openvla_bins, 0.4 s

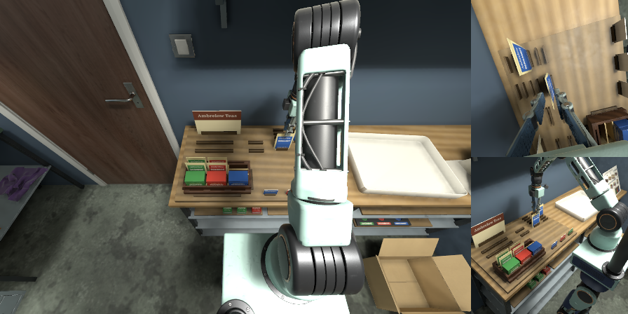R 244 -128 847, 0 57 82, 0 82 -57, 25. Base. Head 0 55. Camera 1581, 0 -57 -82

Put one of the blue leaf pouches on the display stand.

128 135 138 128 128 128 20 128 128 128 128 128
